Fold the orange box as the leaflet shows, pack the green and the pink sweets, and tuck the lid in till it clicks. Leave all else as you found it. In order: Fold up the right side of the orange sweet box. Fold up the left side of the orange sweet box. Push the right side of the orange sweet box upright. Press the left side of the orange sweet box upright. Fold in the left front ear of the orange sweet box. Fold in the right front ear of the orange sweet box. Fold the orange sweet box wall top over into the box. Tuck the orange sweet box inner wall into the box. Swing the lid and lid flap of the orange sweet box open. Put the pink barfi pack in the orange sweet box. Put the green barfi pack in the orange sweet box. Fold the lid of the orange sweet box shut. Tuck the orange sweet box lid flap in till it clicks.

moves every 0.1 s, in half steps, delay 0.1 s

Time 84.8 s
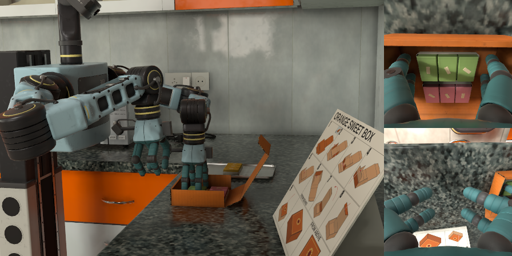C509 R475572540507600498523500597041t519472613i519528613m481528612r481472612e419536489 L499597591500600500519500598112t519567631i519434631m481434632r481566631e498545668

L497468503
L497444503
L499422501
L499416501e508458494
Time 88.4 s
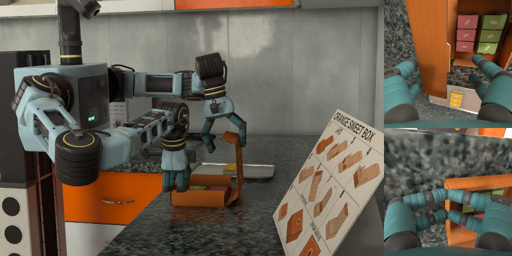C509 R488593573504598521518479596000t519494609i519506608m481506608r481494609e439552502 L520566597519598496404519519072t519544631i519455631m481455631r481544631e500532672

R490490481487500502500 L412512517504500517500
R484474461478500504500t500501499i500500499 L433520515504500514500
R480456433468500506500i500499499 L441528512504500514500
R479446419465500506500 L441536512502500513500
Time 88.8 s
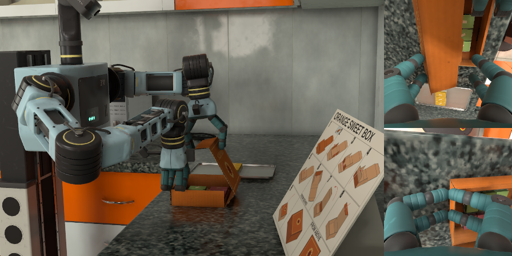C509 R487592569503599515518485597000t519494609i519508609m481507608r481494609e440551502 L507568600510599498402510519072t519544631i519455631m481455631r481544631e500529675

R484458434472500504500 L442542510502500513500
R489474461483500504500 L451542510502500513500
L466532507
hold
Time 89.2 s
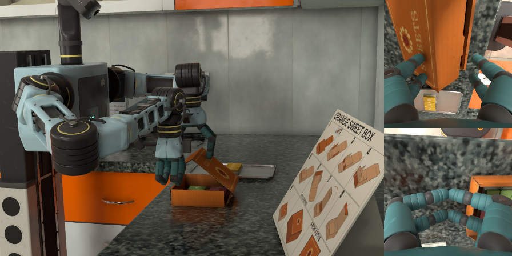C509 R484586560501600501519499598000t519494609i519508608m481507608r481494609e439546499 L498574601504600499402504519072t519544631i519455631m481455631r481544631e500533676

R499498499
hold
hold
hold
R551488492t500499500i500501500m500501500r500499499
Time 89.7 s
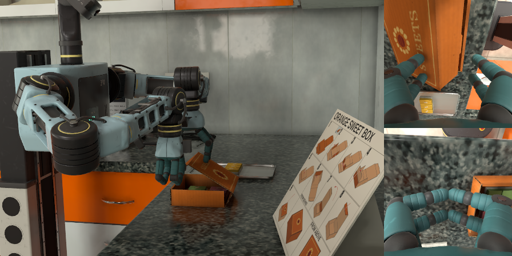C509 R484586559500600500519500598000t519494609i519508608m481507608r481494609e439546499 L497576601502600500402502519072t519544631i519455631m481455631r481544631e500535677

R604478483t500490502i500509502m500508502r500491502
R649480484t500484502i500517502m500517502r500482502
R668492493t500480502i500519502m500519502r500481502
R671506511i500514501
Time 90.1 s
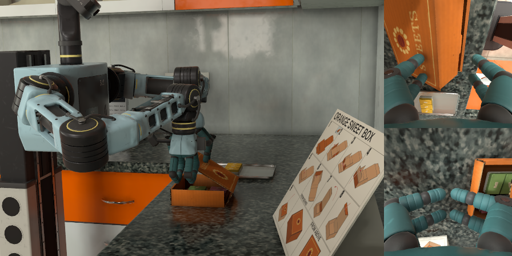C509 R496583557499600501519500598012t519487610i519514610m481513610r481487610e445545503 L497576601502600500402502519072t519544631i519455631m481455631r481544631e500535677

R664522530i500507500
R651542553 L497500503
R633560571m500501500
R592572577t500501500i500500501
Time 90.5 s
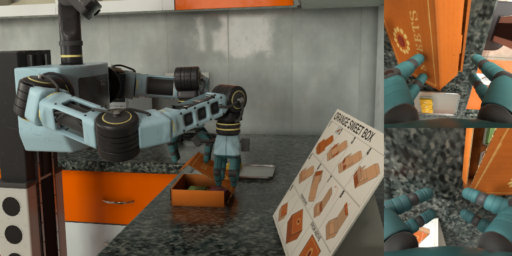C509 R522586560498600501519499598037t519473611i519527611m481527611r481473611e460543518 L497576601502600500402502519072t519544631i519455631m481455631r481544631e500534677

R548574573i500500501e531514585
R501556555i500500501e509518535 L492504500502500504500
R472532534i500500499 L486508498502500507500
R457510518i500500499 L477506501502500510500
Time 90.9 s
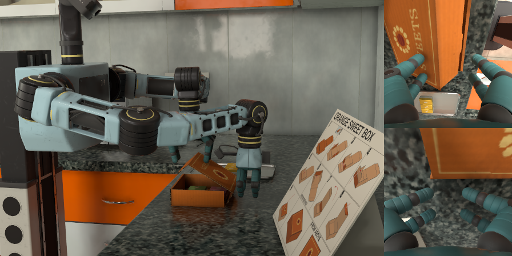C509 R534597571498600500519500598037t519474611i519527612m481527611r481473611e467544534 L497576602502600500402502519072t519544631i519455631m481455631r481544631e500535677

R457496509t500499500 L473504503
R465492506 L487508502499500501500
R473494506 L506518500498500496500
L522526496498500493500
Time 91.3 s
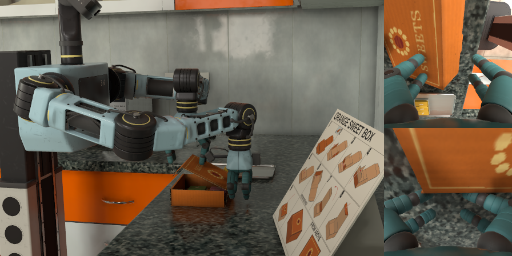C509 R528598573500600500519500598037t519473611i519526610m481527611r481473611e465546529 L494577602498600500402498519072t519544631i519455631m481455631r481544631e500536677

Ri500501501 L529528494500500492500
R496498502500500500500 L529526494500500492500
L525524496500500492500
L518522498498500493500
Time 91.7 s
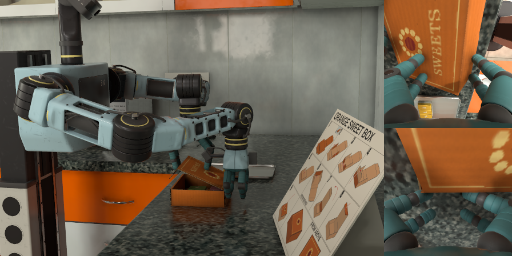C509 R526598573500600500519500598037t519473611i519526611m481527611r481473611e464547528 L498581601502600500402502519073t519544631i519455631m481455631r481545631e500537677

L511518499
L503514500498500496500
L494512500r500499500
L483508504500500497500
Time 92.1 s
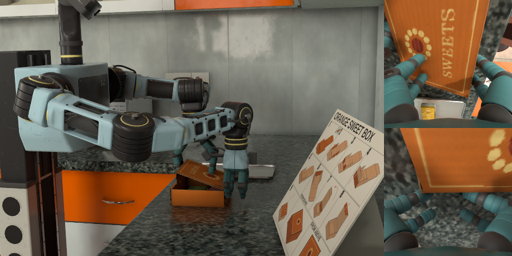C509 R526597573500600500519500598037t519473611i519527611m481527611r481473611e464547528 L500584601505600499402505519073t519545631i519456631m481456631r481545631e499538677

Rt500501499 L473506506498500496500
L461504508498500490500
L455506508496500483500e499498507
L459510506496500469500e502492504
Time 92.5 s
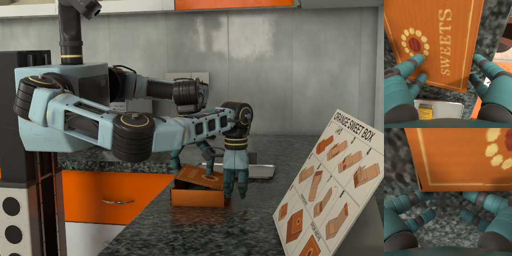C509 R526598574500600500519500598037t519474610i519527611m481527611r481473611e464547528 L498585601508600498402508519073t519544631i519455631m481455631r481544631e499539678

Rt500499501 L475516504492500461500
R497500500 L493516502493500466500
R494500500 L507512498m500501500
R492500500 L515508498500500494500
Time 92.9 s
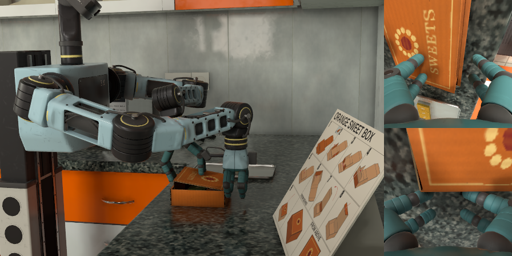C509 R526597573500600500519500598038t519473611i519527611m481527611r481473611e464547528 L493587602525597495405525518073t519544631i519455631m481455631r481544631e499538678

R490500502 L517506496502500507500
L513506498504500517500
Ri500499499 L507506498504500522500m500501501
L504508498504500522500
